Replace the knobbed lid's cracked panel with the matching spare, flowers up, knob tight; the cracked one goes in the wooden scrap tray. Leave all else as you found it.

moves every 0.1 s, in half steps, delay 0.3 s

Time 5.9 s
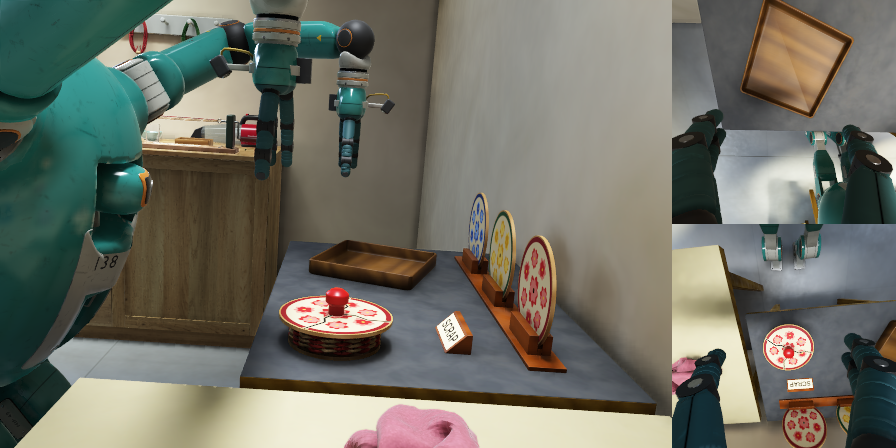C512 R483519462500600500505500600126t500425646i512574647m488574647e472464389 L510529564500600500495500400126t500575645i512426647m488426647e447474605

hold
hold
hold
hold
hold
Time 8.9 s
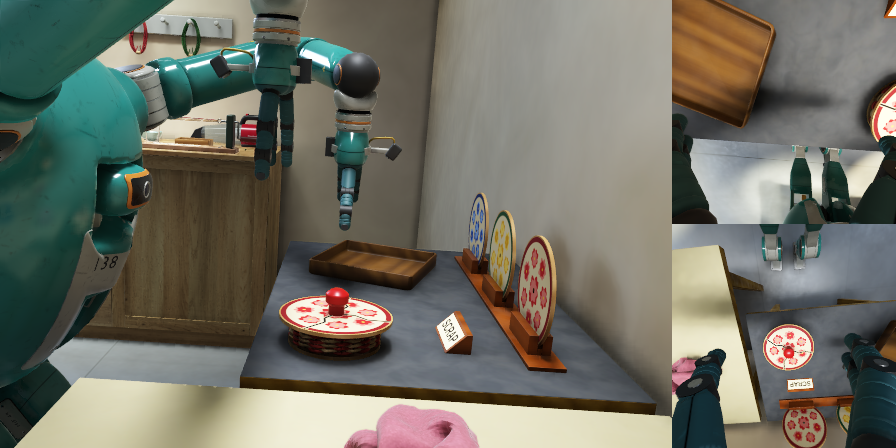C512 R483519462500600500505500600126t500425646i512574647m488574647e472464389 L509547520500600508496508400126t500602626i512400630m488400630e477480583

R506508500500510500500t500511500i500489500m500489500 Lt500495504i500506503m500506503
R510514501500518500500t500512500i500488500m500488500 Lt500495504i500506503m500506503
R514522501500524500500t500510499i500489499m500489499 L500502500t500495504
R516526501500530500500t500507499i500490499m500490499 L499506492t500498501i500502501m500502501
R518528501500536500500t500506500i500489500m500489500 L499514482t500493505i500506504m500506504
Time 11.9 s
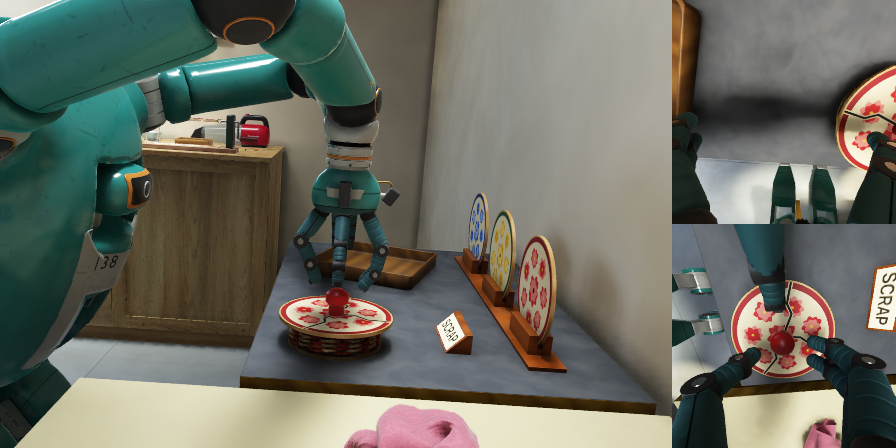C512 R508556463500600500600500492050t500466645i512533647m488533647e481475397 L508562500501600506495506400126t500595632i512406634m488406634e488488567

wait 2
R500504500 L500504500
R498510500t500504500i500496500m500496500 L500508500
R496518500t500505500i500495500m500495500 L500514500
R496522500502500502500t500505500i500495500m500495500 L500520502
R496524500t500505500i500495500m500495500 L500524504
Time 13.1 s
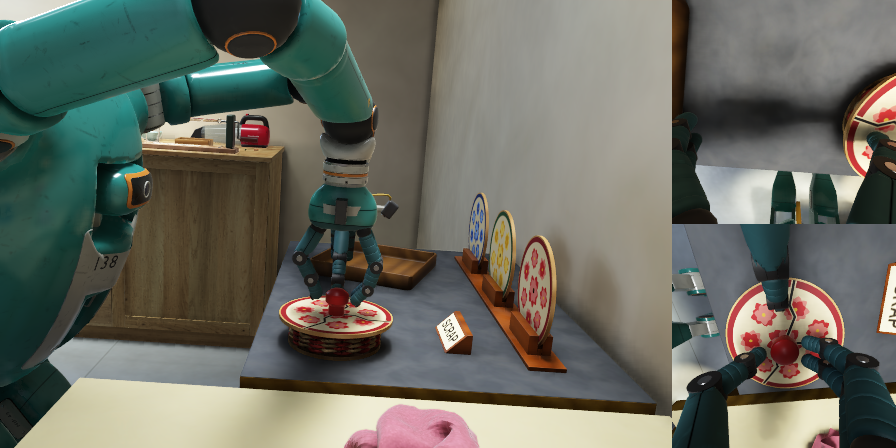C512 R507562463500600500600500492037t500473645i512526647m488526647e482478397 L508567500500600507496507400126t500595632i512406634m488406634e489491567

Rt500505500i500495500m500495500
Rt500500499i500500499m500498500
R500500500500496500500t500512496i500490497m500491497 Lt500498501
R500502500500470500500t500525489i500481493m500482493
R500502500500440500500t500533482i500474488m500475488 Lt500498502
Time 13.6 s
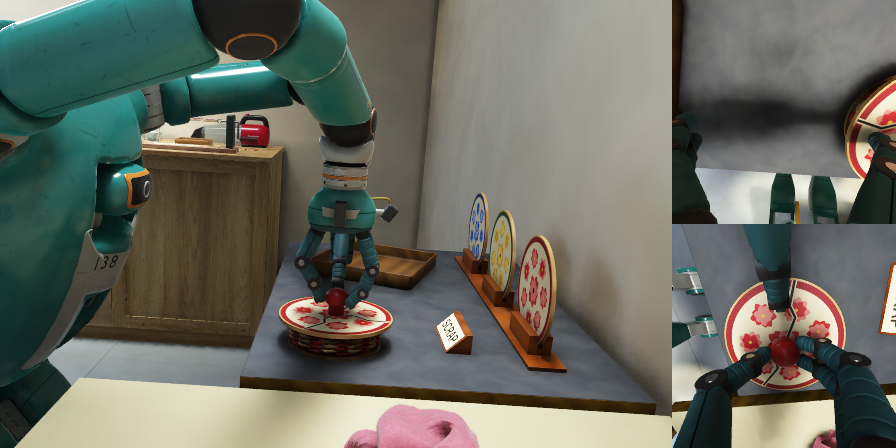C512 R507562463500600500600500492025t500478646i512521647m488520647e482478398 L508568500500600506496506400126t500595632i512406634m488406634e489491567

R500502500500416500500i500475489e502510494
R502504500500400500500t500531483i500474489m500475489 Lt500498502
R502504500500392500500e504512496
R502504500502390500500
R500504500502390500500
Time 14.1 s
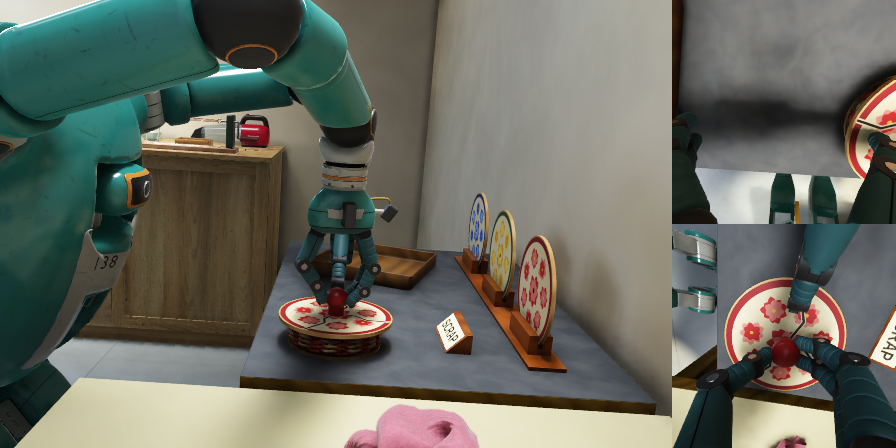C512 R507563463500600500595500532021t500481645i512519646m488518646e483480397 L508568500500600506496506400126t500595632i512406634m488406634e489491567

R500504500500390498500e502510496 Lt500498501
R500504500500392498500
R500504502500392500500
R500504502500390500500e504516502
R500504502500390500500
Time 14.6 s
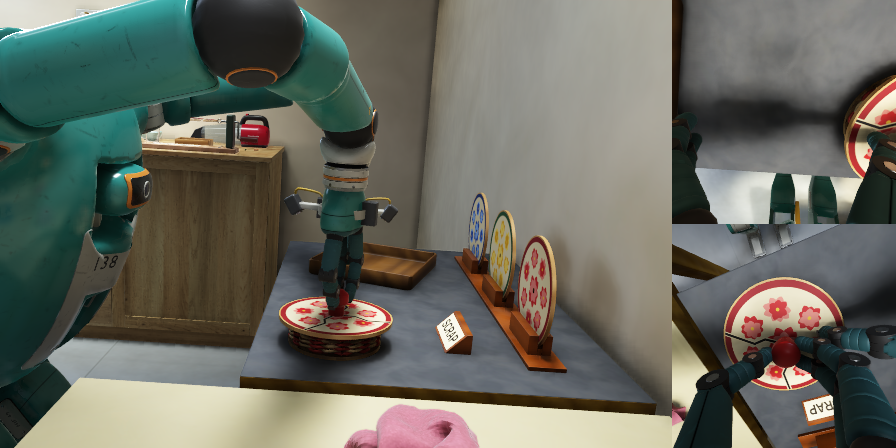C512 R508563463500600501520499598021t500481644i512519646m488519646e483484395 L508568500500600506496506400126t500595632i512406634m488406634e489491567

R500504502500390500500e502508500
R498502500500390498500
R498502500500390498500 Lt500498502
R500500502500390500500e502510500
R500500502500390500500
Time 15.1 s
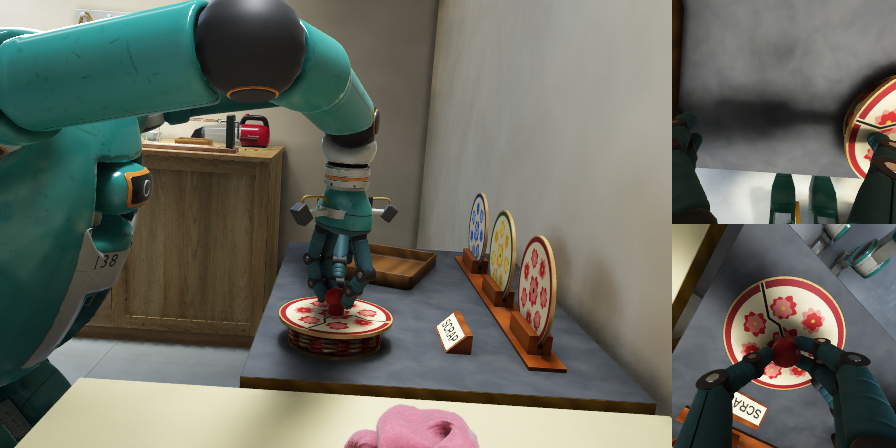C512 R508563463500600500426500567021t500481644i512519646m488518646e484487395 L508568500500600506496506400126t500595632i512406634m488406634e489491567

R498500500500390498500e500506496
R498498500502390498500
R500498500502394500500t500524489i500480492m500480492
R500498500500408500500t500508497i500493498m500493498e500504496
R500498500500426498500t500499500i500501500m500501500
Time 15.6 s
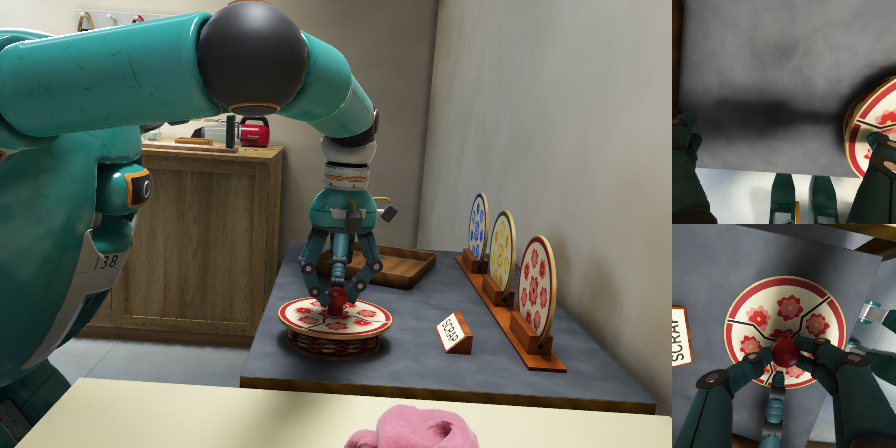C512 R508563463500600500405500470021t500481645i512519646m488518646e485490394 L508568500500600506496506400126t500595632i512406634m488406634e489491567

R500498502502458498500t500498500i500502500m500502500 Lt500497501
R502498500502492500500t500498500i500503500m500503500
R502498500500522500500t500497500i500504500m500504500
R502498500498546500500t500489500i500510500m500512500
R500500500500574500500m500510500e500492506 Lt500498502
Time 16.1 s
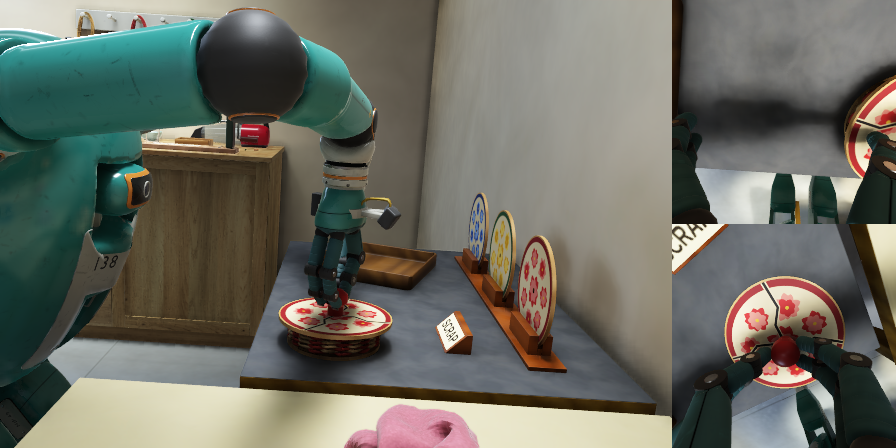C512 R507562463500600500451500413026t500478645i512521646m488520647e485492393 L508568500500600506496506400126t500594632i512406634m488406634e489491567

R500500500500598502500t500493500
R502500498500608502500e498486502
R502502498500608502500
R500500498500608500500
R500500498498608500500e498488502 Lt500499501
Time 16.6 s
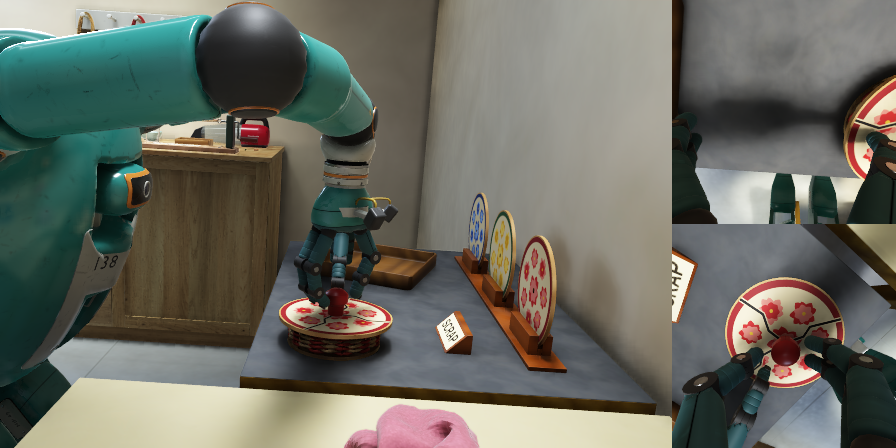C512 R508562463500600500413500450046t500468645i512531647m488531647e484491394 L508568500500600506496506400126t500594632i512406634m488406634e489491567

R500500498498608502500
R500500500500610502500e498488502
R498502498500610502500
R498500498500608500500e498488504
R500500498500608500500
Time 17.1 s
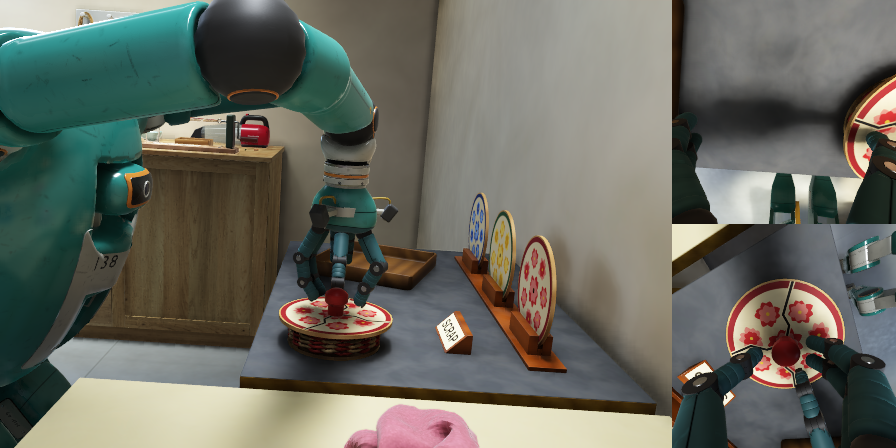C512 R508562463500600500413500549047t500468645i512532646m488532647e484488394 L508568500500600506496506400126t500594633i512406634m488406634e489491567

R498500500500608502500e498486506
R498500500500608502500
R500500500498610500500
R498500502500610500500e498484506
R498500502500608502500
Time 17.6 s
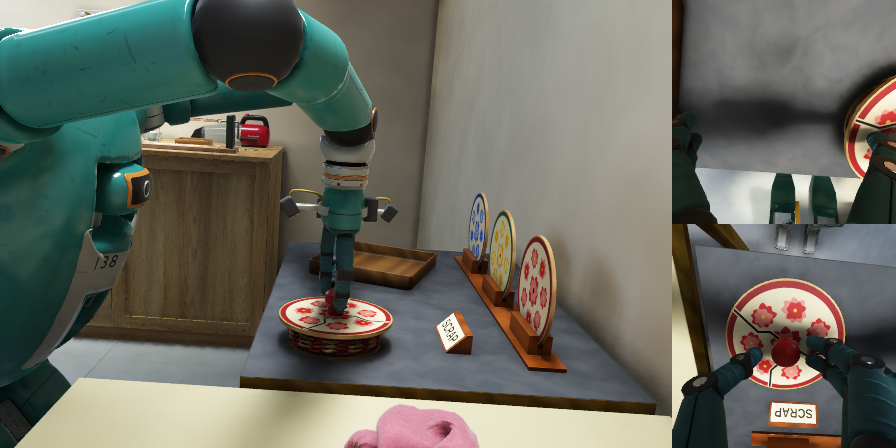C512 R507562462500600500498500600047t500468645i512532646m488532647e483485395 L508568500500600506496506400126t500594632i512406634m488406634e489491567

R500500500500608502500e496486506
R500500500500610500500
R498498502500608500500e497482508
R500500502500608502500
R502500502500608502500e497480514
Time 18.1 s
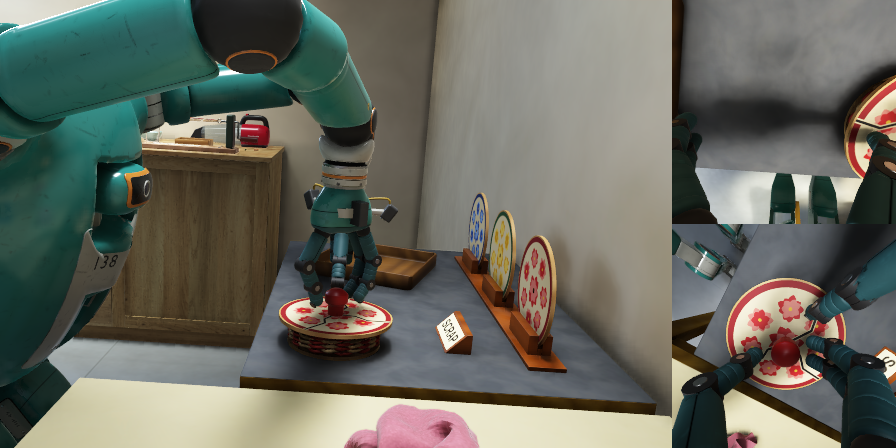C512 R507562463500600500585500553047t500468645i512532646m488532647e483481396 L508568500500600506496506400126t500595632i512406634m488406634e489491567

R500502500498610502500
R500500502500610500500
R502500502500608500500t500504500i500496500m500496500
R502500500500608500500i500495500m500495500e495478514
R502500500498606500500t500504500m500495500
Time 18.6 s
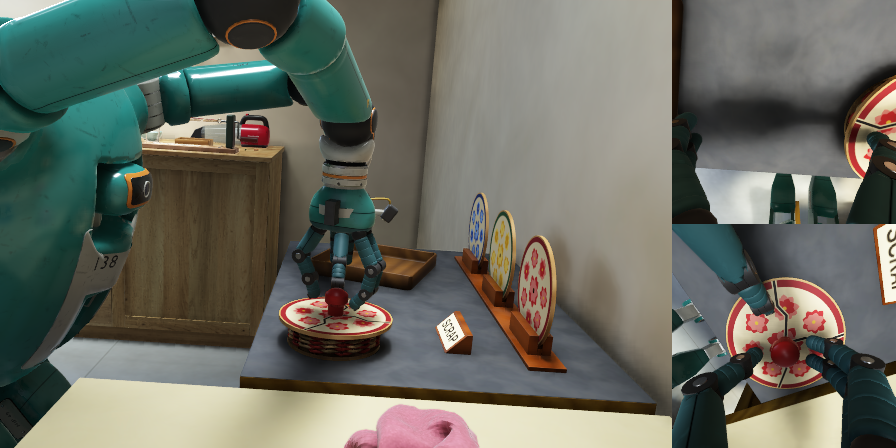C512 R507562463500600500589500454047t500468645i512532646m488532647e482476399 L508568500500600506496506400126t500595632i512406634m488406634e489491567

R500498502500586500500t500504500i500495500m500495500
R500500500500560500500t500504500i500495500m500495500 Lt500498501
R502500498500532500500t500504500i500495500m500495500
Rt500504500i500495500m500495500
R500500500500502500500t500504500i500495500m500495500
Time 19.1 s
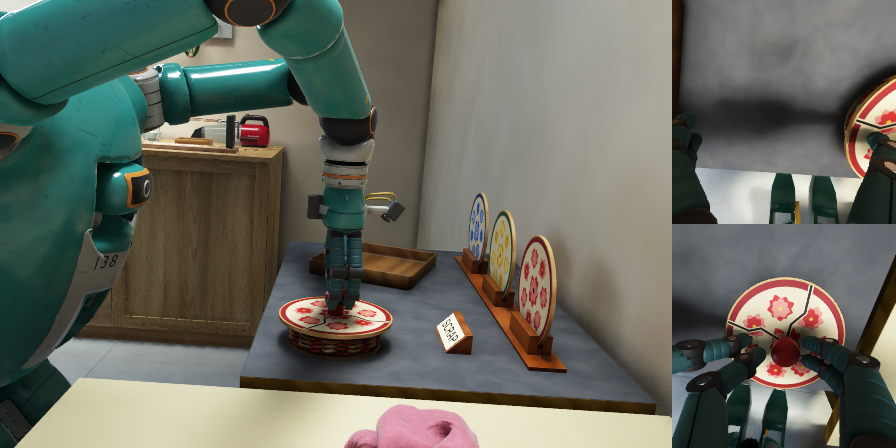C512 R507562464500600500513500401038t500472645i512527646m488527647e481471402 L508568500500600506496506400126t500595632i512406634m488406634e489491567

Rt500504500i500495500m500495500
Rt500504500i500495500m500495500
Rt500505499i500496499m500495499
Rt500518493i500487495m500486495
R500502502500498500500t500529485i500478490m500478490
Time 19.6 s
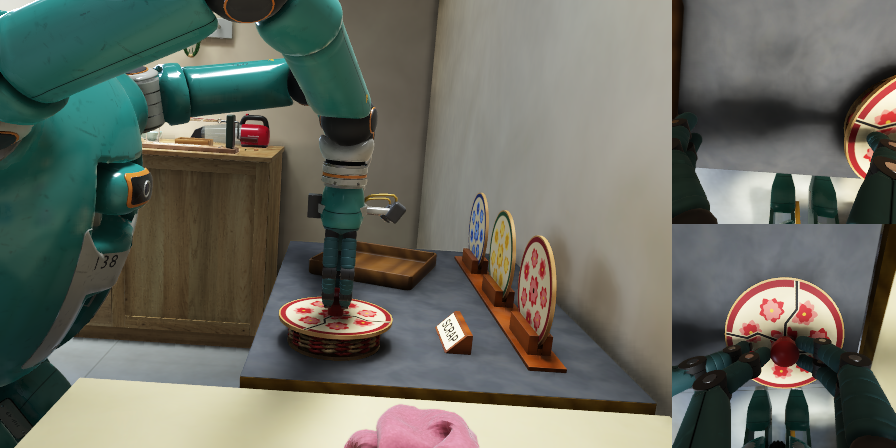C512 R507562463500600500498500400025t500478645i512520647m488520647e481471402 L508568500500600506496506400126t500594632i512406634m488406634e489491567

R500500500500492500500t500532483i500476489m500475488
R500500500500476500500i500475489m500474488 Lt500499501
R500500500500456500500e502506496
R500500500500428500500
R500500500500404500500e503514492
R500500500502394500500
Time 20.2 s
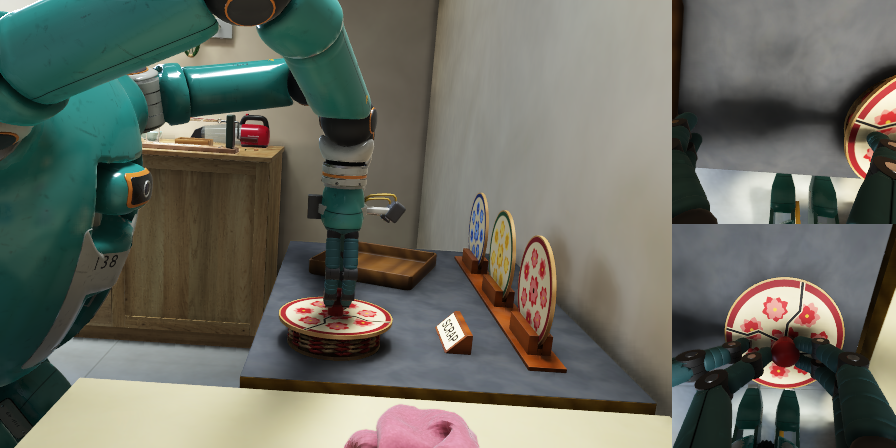C512 R507562463500600500511500401021t500480645i512518646m488518646e481471402 L508568500500600506496506400126t500595632i512406634m488406634e489491567

R500500500502392500500
R500500500500392500500e503516490
R500500500500392500500
R500498500500392500500
R500498500502392500500e504516494
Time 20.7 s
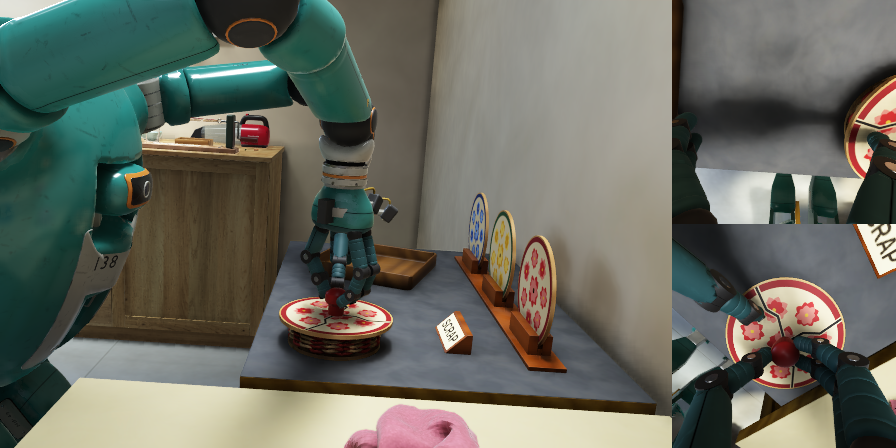C512 R507562463500600500586500449021t500480645i512518646m488518646e482476399 L508568500500600506496506400126t500595632i512406634m488406634e489491567

R500500500502392500500 Lt500498502
R500500500500392500500
R500500500500392498500e502512496
R502500502502392500500
R502498500500392500500e502512494
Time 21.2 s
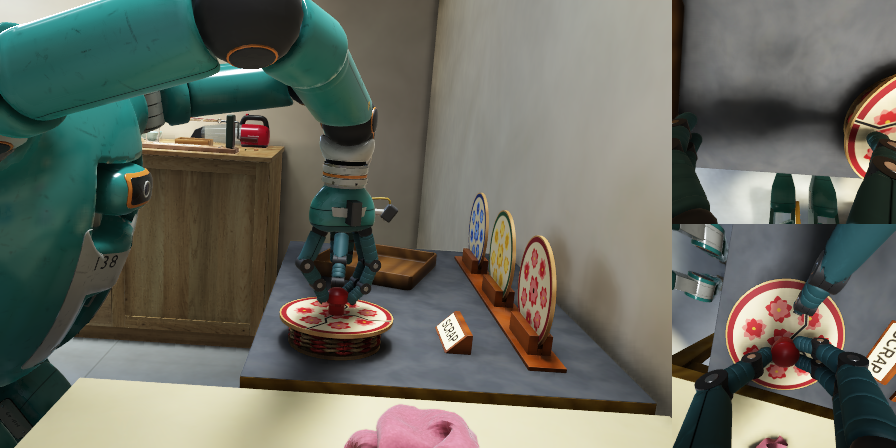C512 R507562463500600500588500547021t500480645i512518646m488518646e483480397 L508568500500600506496506400126t500595632i512406634m488406634e489491567

R500498500500392498500
R500498500500392498500e502510498 Lt500499500
R500498500500392500500
R500500502500390500500e502510498
R500500502502390500500
